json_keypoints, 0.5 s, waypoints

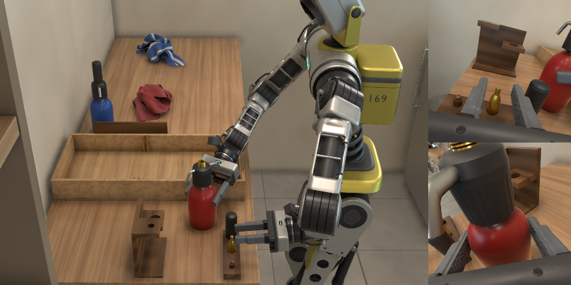R 384 175 94, 40 84 -36, 90 -43 0, 79. L 273 307 79, 99 8 -10, 8 -100 0, 36. Base. Camera 241 1470 1070, 7 -85 -52, -100 -9 0
{"right": {"points": [336.0, 73.7, 137.8, 338.9, 196.0, 94.1, 428.7, 153.5, 94.0]}, "left": {"points": [154.1, 297.4, 91.8, 275.3, 279.4, 79.3, 270.7, 335.0, 79.2]}, "base": [0.0, 0.0, 0.000]}

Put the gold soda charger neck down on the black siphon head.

{"right": {"points": [335.4, 73.8, 138.3, 343.3, 193.9, 94.7, 423.8, 155.6, 94.7]}, "left": {"points": [169.6, 299.0, 51.2, 290.9, 280.9, 38.8, 286.3, 336.5, 38.7]}, "base": [-0.2, 0.0, 0.000]}
